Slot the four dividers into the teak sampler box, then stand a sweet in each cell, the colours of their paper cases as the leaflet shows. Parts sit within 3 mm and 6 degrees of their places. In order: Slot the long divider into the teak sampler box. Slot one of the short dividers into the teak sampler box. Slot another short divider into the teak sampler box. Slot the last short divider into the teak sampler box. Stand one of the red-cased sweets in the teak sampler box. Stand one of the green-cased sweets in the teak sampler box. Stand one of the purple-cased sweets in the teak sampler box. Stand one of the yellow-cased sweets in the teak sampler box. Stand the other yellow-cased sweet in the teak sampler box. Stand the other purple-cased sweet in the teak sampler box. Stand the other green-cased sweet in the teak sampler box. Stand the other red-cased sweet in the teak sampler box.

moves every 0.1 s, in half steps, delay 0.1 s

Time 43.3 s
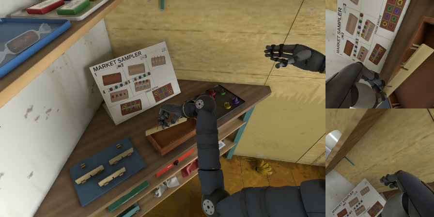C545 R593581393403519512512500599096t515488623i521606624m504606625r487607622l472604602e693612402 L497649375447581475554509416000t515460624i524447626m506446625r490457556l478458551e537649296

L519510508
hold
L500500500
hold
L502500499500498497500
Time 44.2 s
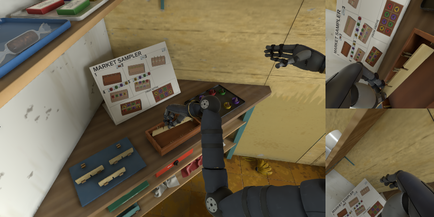C545 R593581393403519512512500599096t515488623i521606624m504606625r487607622l472604602e693612402 L501651376452585477556510418000t515460624i524447626m506446625r490457556l478458551e540651298

L502506499507496492500
L502510499
L500510500
L501510502502500499500
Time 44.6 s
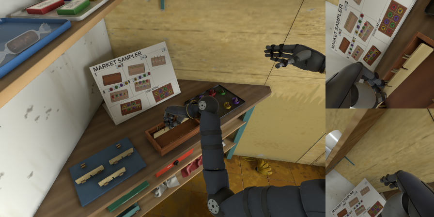C545 R593581393403519512512500599096t515488623i521606624m504606625r487607622l472604602e693612402 L502653376458589481559511420000t515460624i524447626m506446625r490457556l478458551e542653297

L503508500
L503508500502500499500
L500510500503500498500
L497514500502500496500
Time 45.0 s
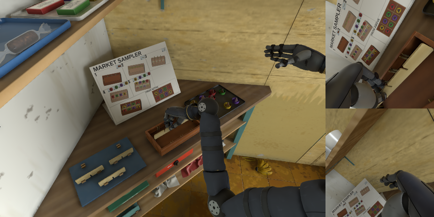C545 R593581393403519512512500599096t515488623i521606624m504606625r487607622l472604602e693612402 L502654376459589481559511420000t515460624i524447626m506446625r490457556l478458551e542653297

L498520497502500496500
L498524497
L499526498
L500520500
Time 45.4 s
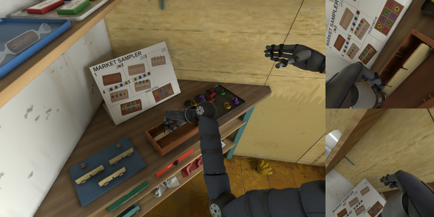C545 R593581393403519512512500599096t515488623i521606624m504606625r487607622l472604602e693612402 L502659376461590483560511420000t515460624i524447626m506446625r490457556l478458551e543655295

hold
hold
hold
Lt503491497i498506498m500504498
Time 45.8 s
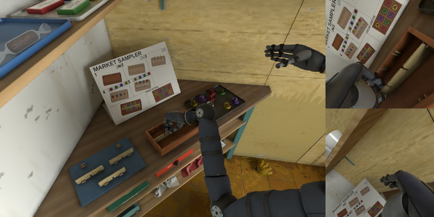C545 R593581393403519512512500599096t515488623i521606624m504606625r487607622l472604602e693612402 L502661376460590483560511420000t515460624i524447626m506446625r490457556l478458551e544655294

Lt501497499i499502499m500501499
Lt500501500i500499500m500499500
Lt500502500i500498500m500498500
Lt500503500i500497500m500497500
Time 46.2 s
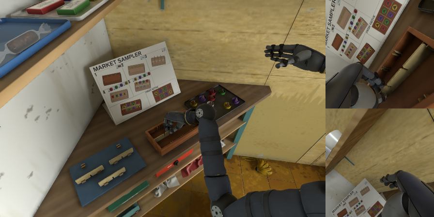C545 R593581393403519512512500599096t515488623i521606624m504606625r487607622l472604602e693612402 L502661376461590483560511420001t515461625i524446626m506444625r490457556l478458551e544655294

Lt500504500i500496500m500496500
Lt500506500i500493500m500495500r500502504l501502503
Lr500501504l500501503
Lr500502507l501502506
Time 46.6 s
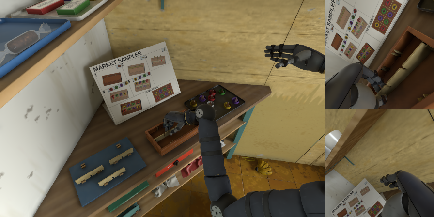C545 R593581393403519512512500599096t515488623i521606624m504606625r487607622l472604602e693612402 L502661376461590483560511420012t515467625i524440626m507439625r490459558l478459552e544655294

Ll500501504
L499496498r500500503l500500503
L496476498r500500502l500500502
L492454496r500500502
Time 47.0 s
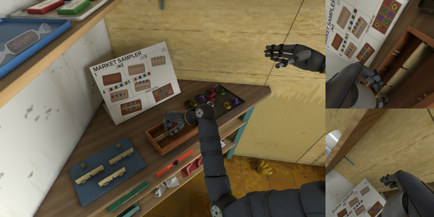C545 R593581393403519512512500599096t515488623i521606624m504606625r487607622l472604602e693612402 L502661376461590483560511420015t515468624i524438626m507438625r490459564l478460557e544655294

L477452487498502501500
L459464476r500500501l501500501
L437476465498502504500
L421482457496502505500
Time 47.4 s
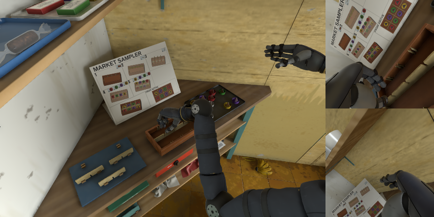C545 R593581393403519512512500599096t515488623i521606624m504606625r487607622l472604602e693612402 L495652372460590482559511420015t515468624i524438626m507438625r490460566l479460559e540652294

L414490451496502505500
L412496449496502505500
L412500449495502506500
L411500450495502506500
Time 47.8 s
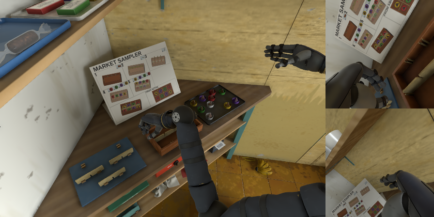C545 R593581393403519512512500599096t515488623i521606624m504606625r487607622l472604602e693612402 L476650362456588480557510418015t515468624i524438626m507438625r490460566l479460559e533648286

L411502450496504505500
L414504451496504505500
L420514453496502505500
L427526458496502505500
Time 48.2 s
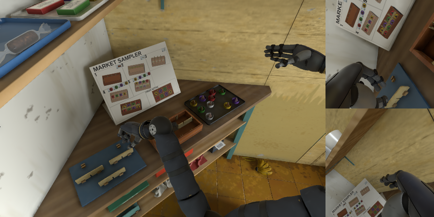C545 R593581393403519512512500599096t515488623i521606624m504606625r487607622l472604602e693612402 L457651351452585478555510417015t515468624i524438626m507438625r490460566l479460559e528643278

L441532467496502505500
L459532476
L480520488
L495506496
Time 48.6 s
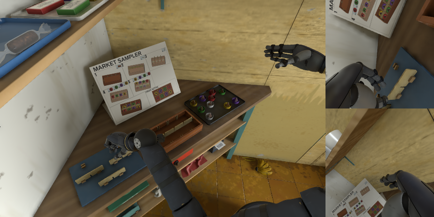C545 R593581393403519512512500599096t515488623i521606624m504606625r487607622l472604602e693612402 L446657344450583477554509416015t515468624i524438626m507438625r490460566l479460559e526641273

hold
hold
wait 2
L502518499
L503534500498500501500
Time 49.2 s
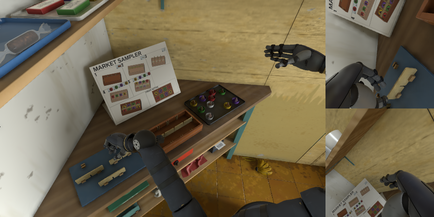C545 R593581393403519512512500599096t515488623i521606624m504606625r487607622l472604602e693612402 L446657344450583477554509416015t515468624i524438626m507438625r490460566l479460559e526642273

L500536500
L500528500
L500516500
hold
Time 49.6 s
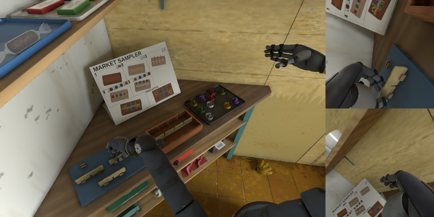C545 R593581393403519512512500599096t515488623i521606624m504606625r487607622l472604602e693612402 L446664344449583477554509416015t515468624i524438626m507438625r490460566l479460559e528644272

hold
Lt500495500i500505500m500503501
Li500506500m500504501
Lt500495500i499507500m500505500
Lt500495500i499507500m500506500
